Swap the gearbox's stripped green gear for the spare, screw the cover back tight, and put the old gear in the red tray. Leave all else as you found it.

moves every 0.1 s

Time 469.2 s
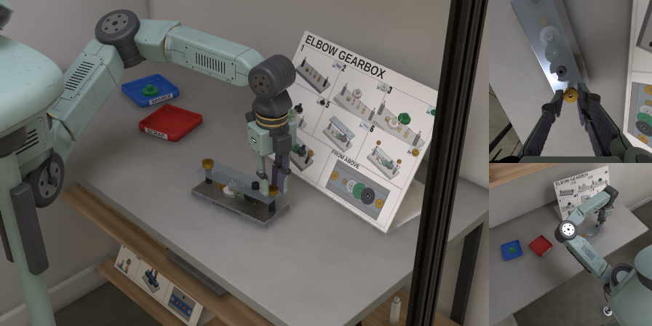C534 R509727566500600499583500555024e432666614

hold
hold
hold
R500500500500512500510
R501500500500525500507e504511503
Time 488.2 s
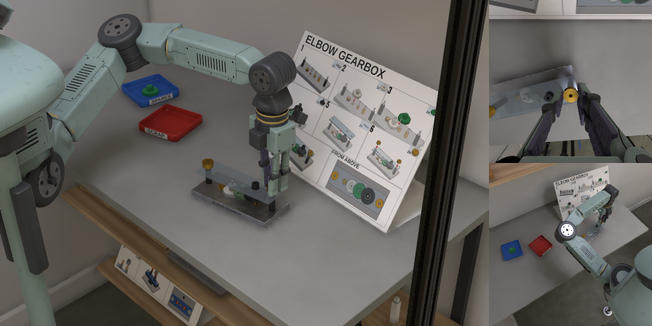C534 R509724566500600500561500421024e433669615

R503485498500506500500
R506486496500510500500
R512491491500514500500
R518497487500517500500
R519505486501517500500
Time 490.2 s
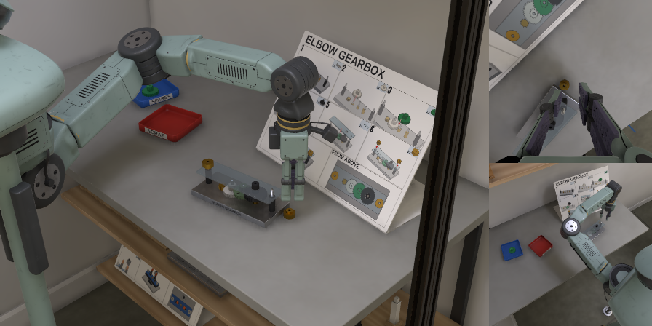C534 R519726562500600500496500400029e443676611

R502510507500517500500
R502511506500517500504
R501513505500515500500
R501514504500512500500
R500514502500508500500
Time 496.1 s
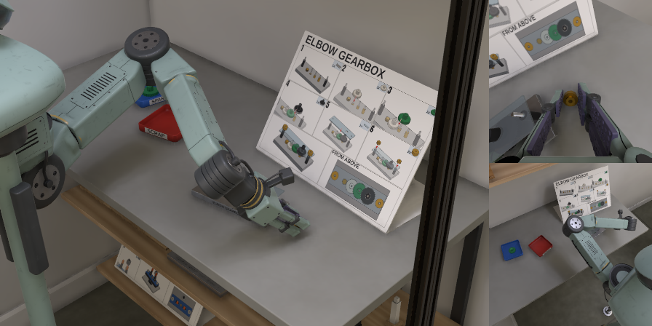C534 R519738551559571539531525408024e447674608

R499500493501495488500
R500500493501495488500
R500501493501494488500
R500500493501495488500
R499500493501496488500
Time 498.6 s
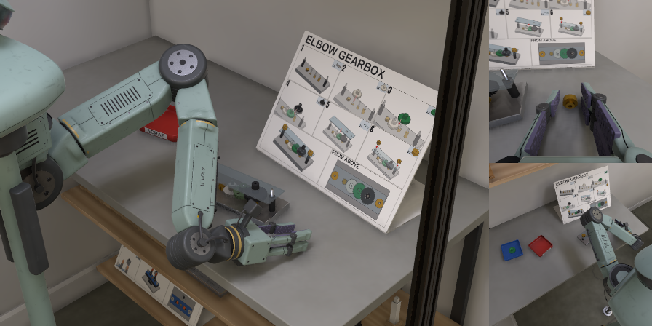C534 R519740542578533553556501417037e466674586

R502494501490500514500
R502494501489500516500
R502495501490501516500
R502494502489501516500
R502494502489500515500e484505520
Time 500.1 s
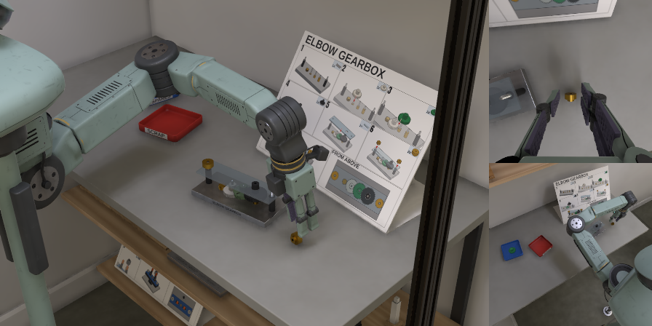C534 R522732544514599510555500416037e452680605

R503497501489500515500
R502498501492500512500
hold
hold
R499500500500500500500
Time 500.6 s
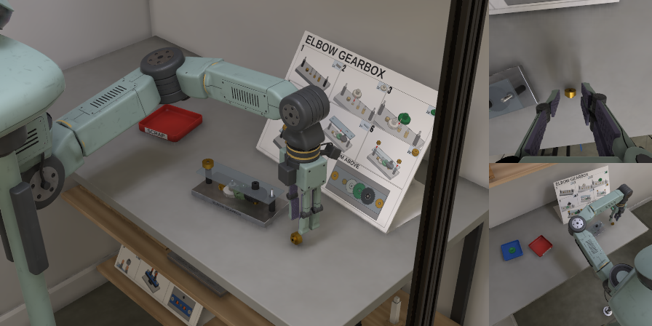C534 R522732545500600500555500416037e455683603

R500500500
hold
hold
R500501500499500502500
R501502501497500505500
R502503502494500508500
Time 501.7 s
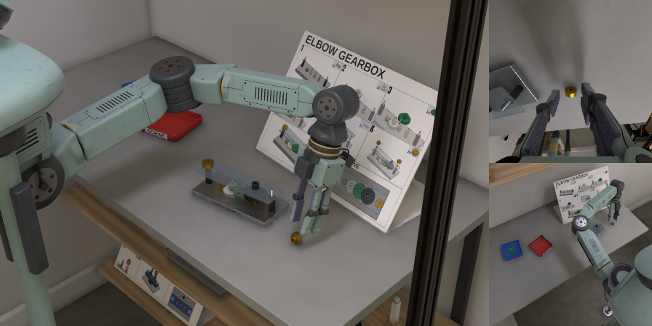C534 R524734546475595483555500417037e460687599

R502506501491500513500e511501487
R502505501493500510500e508499489
R499506500496499507500e505500493
R497509498498499504500e501500498
R496510497
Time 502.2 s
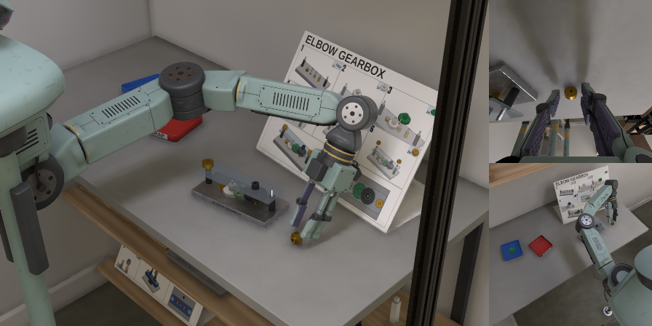C534 R524738546459587472556500417037e464687594

R496510497499500500500
R497507498
hold
hold
R500500500500500500478
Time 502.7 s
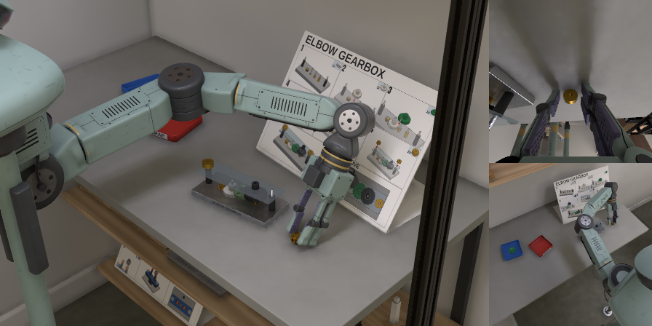C534 R523741545459587472556499417037e464688595

hold
hold
hold
hold
hold
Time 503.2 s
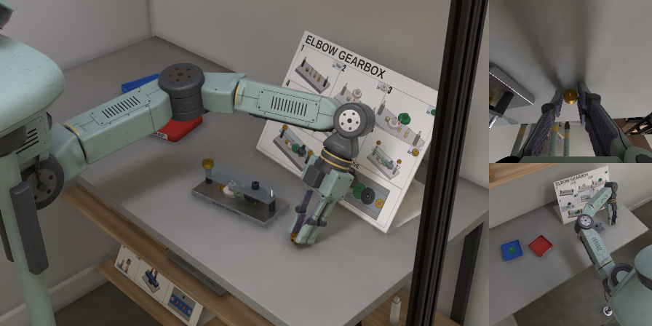C534 R523741545459587471556499417024e464688595

hold
hold
R500499501
R500497501502500498500
R500494502504500495500
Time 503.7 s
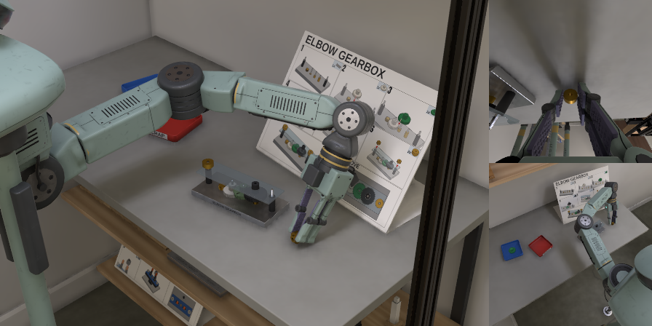C534 R523740545461588473556500417024e463688595

R499494502506500491500
R498497504508500488500
R499499505510500486500
R499499505511500485500
R499499505510500484500
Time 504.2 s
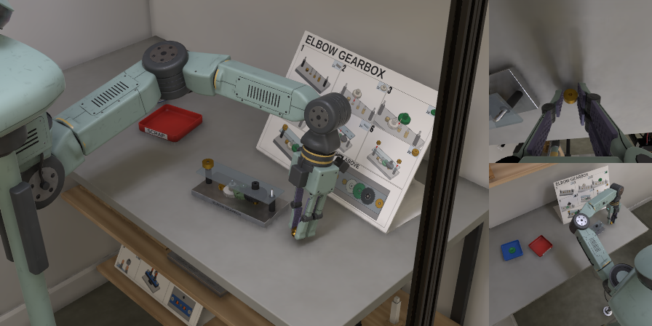C534 R522739548484598490556500417024e456679601

R498499505510500484500
R498499505510500485500
R498499505511500485500e486490508
R499499505511500485500e489498509
R499499505511500485500e489497508
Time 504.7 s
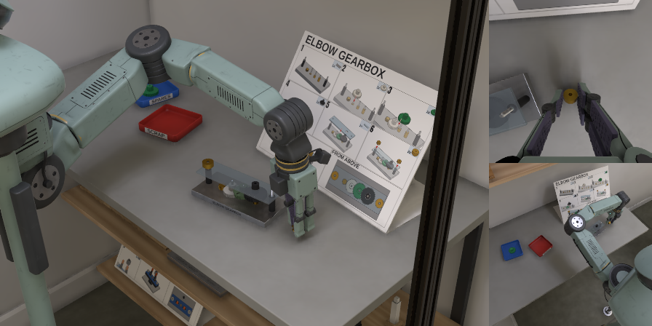C534 R522738550513599509556500417024e448672606

R499499505510500485500e491500507
R498499505510500485500e492502507
R498499505511500485500e494502506
R498499504511500485500e497506505
R499499504511500484500e498504503
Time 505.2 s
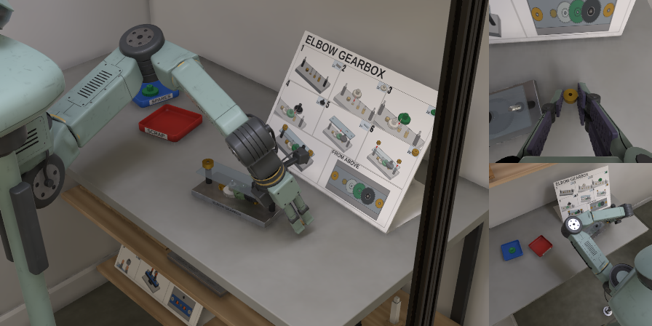C534 R521738553540587527556500417024e444673609

R499499505511500484500e498497500
R498500505510500486500e500495498
R498501504509500488500e502504501
R499504503506500492500e504512502
R499506501503500495500e504514502
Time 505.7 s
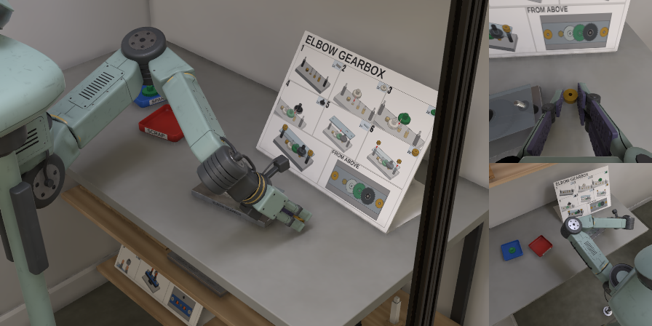C534 R520739555558572539556500417024e445675610

R500504500e503508500
Re501503500
hold
hold
R500500500500500500512
hold
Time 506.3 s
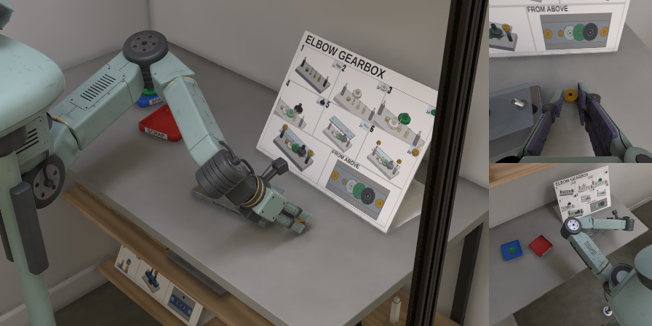C534 R520739555559571540556500417025e445677610

hold
hold
hold
hold
R500499501498500503500
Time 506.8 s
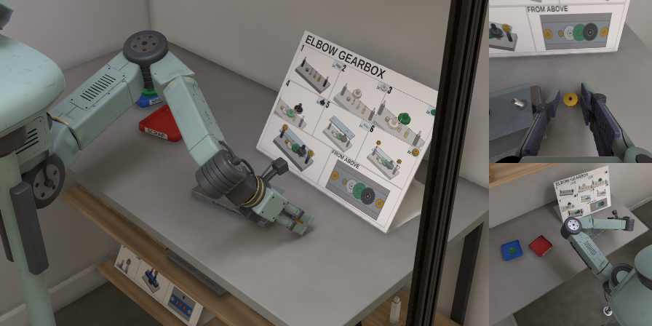C534 R520739555559571540556500417036e445677610

R501497502495500509500
R502495502492500513500
R503494501490500515500
R503495501489500515500
R502495502490500514500
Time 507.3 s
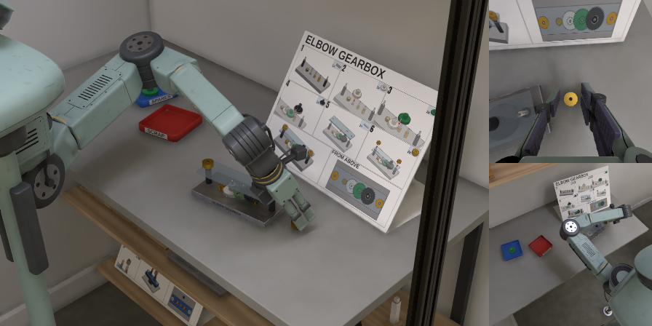C534 R521737556538589526556501417036e443678612

R502495502490500514500
R502495502490500514500
R502496501490500514500
R502496501490500514500
R503495501490500514500
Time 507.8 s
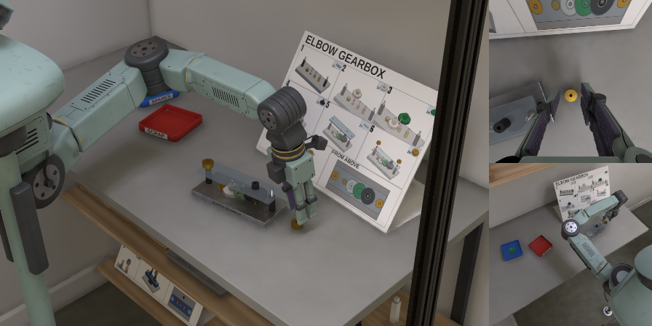C534 R522734557513599509556500417036e446681611

R502496501490500514500
R502497501492500511500
hold
R500500500500500501500
hold
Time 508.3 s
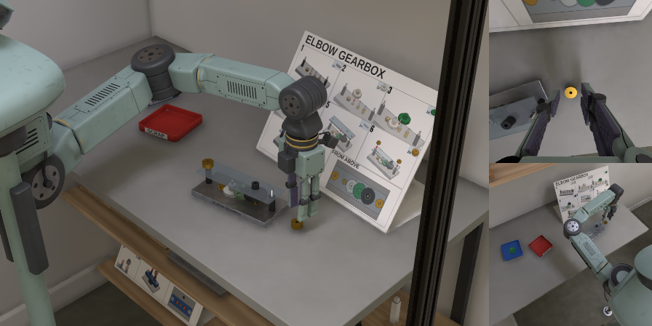C534 R523733557500600500556500417036e449684609

hold
hold
R500491501500503500500
R499482501500506500500
R495474503500510500500
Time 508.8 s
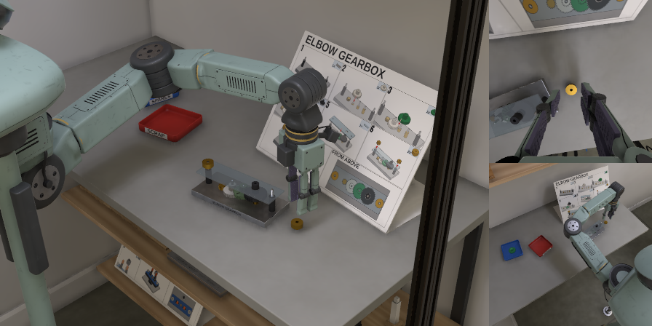C534 R522728557500600500550500414036e449682608

R490471507500514500500
R484471512500516500500
R477476517500517501500
R470484523500518501500e471492517
R465491526500518500500e461488520
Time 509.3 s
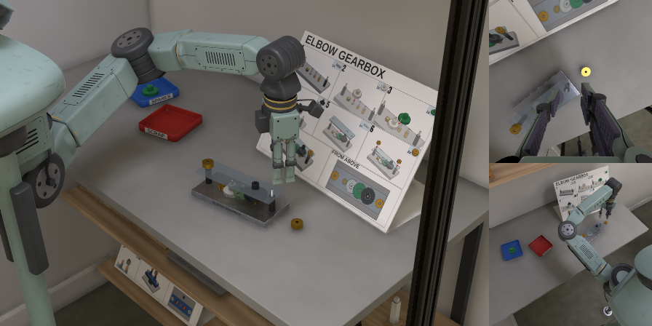C534 R511716566500600500521500402036e440677614

R460496529500518500500e453488521
R459499530500517501500
R458501531500517501500
R459501531500517501500e450498515
R457500531500517501500e447497512
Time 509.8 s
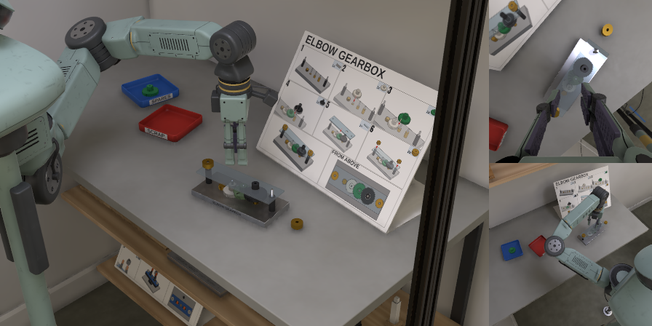C534 R491716581501600500492500400036e414675624

R458501530500517501500e451503509
R466506525500516501500e457502505
R475511519500514501500e466500502
R486514510500510501500e481504502
R495514504500505500500
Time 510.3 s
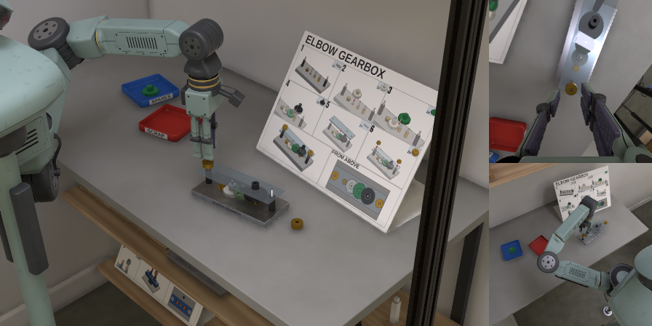C534 R475720592501600500465500406036e393676627

R499510501500502500500
R500504500
R500501500
hold
hold
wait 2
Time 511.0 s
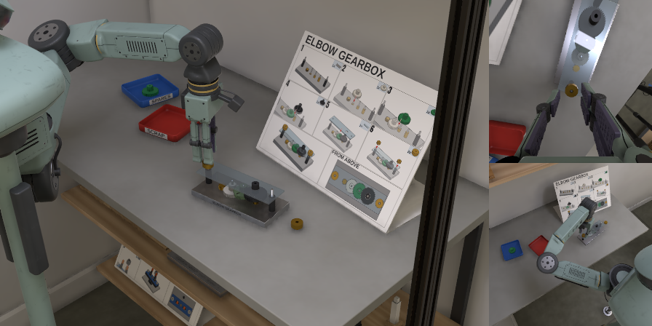C534 R475722593501600500464500407036e393677628

R500500500500505501500
R500500500500510501500
R500500500500512500500
R500501500500512500500
R500505499500515500500e499499500
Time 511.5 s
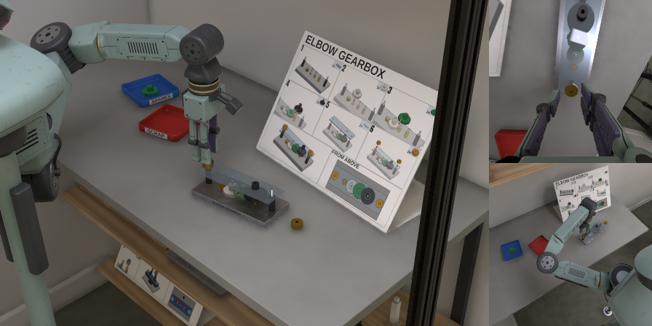C534 R475723593500600500447500415036e393679628

R501510499500518500500e498495499
R500510499500518500500e498499500
R500509499500517500478e500504501
R500506500500511500500e501505501
R500503500500502500500
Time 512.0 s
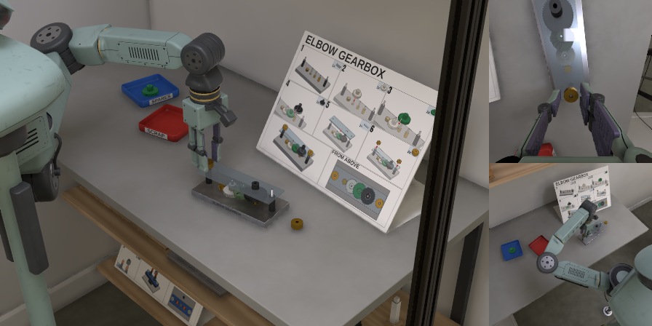C534 R475727592500600500427500432030e393679628

R500501500500489500500
R500501500500477500500
R500500500500462500500
R500500500500451500500
R500500500500447500500
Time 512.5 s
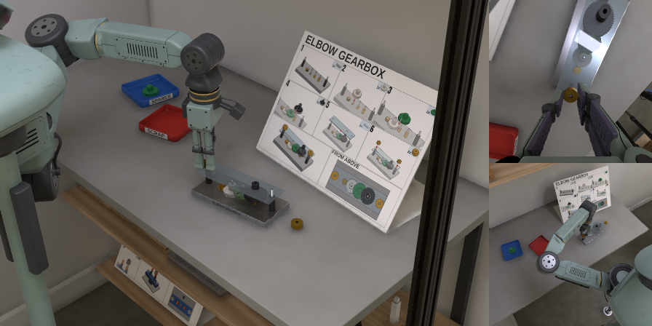C534 R475727592500600500480500402024e392674627

R500500500500445500500e496483494
R500500500500445500500e499497499
R500500500500446500500e500500500
R500500500500445500500e500502501
R500500500500445500500e499496498
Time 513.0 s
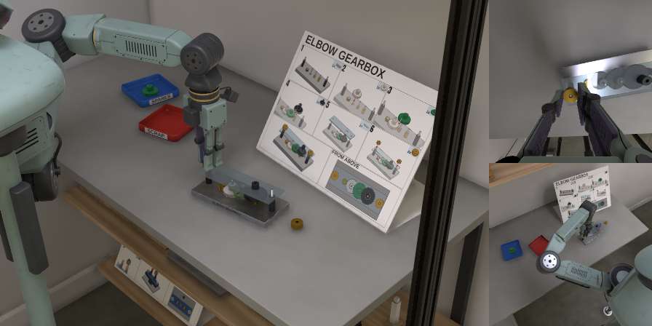C534 R475727592500600500573500432024e391670626

R500500500500445500500e500500500
R500500500500446500500e500498499
R500500500500445500500e501503501
R500500500500445500500e500498499
R500500500500446500500e500498499
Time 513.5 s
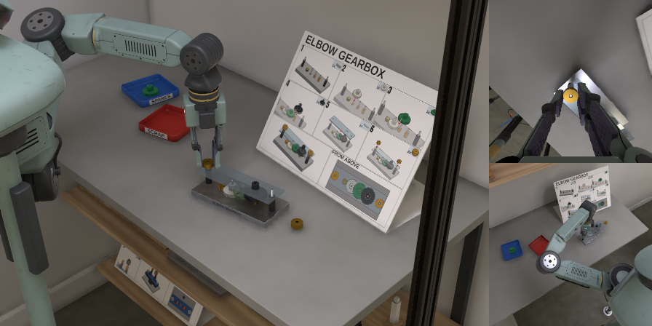C534 R474727592500600500597500526024e390669625

R500500500500447500500e501498499
R500500500500456500500
R500500500500469500500
R500500500500484500500
hold
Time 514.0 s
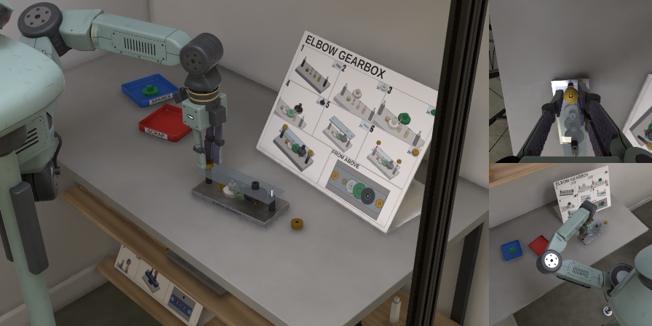C534 R475727592500600500566500575024e390666624

hold
R500500500500511500510
R501500500500525500507e504514505
R501500500500539500500
R500501500500550500500
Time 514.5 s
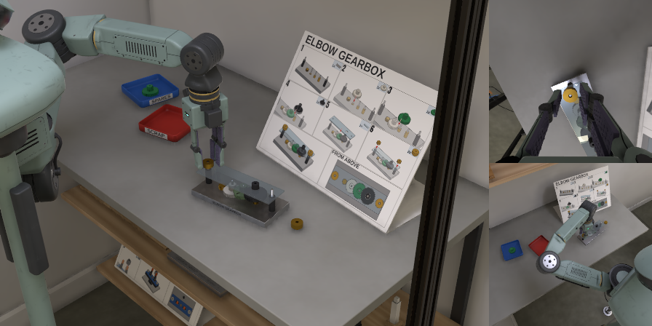C534 R475727592500600500587500549031e391671626

R500500500500555500500
R500500500501556500500e507523507
R500500500501555500500
R500501500500555500500e503509502
R500501500500556500500e501501500
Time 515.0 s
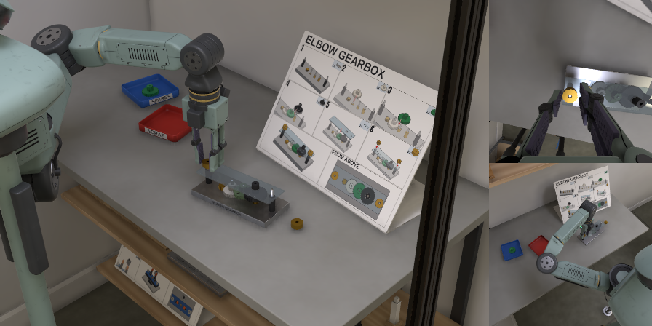C534 R475727592500600500587500450031e393680629

R500500500500555500500e501501500
R500500500500556500500e499499500
R500500500500555500500
R500499500500555500500e500496499
R500500500500556500500
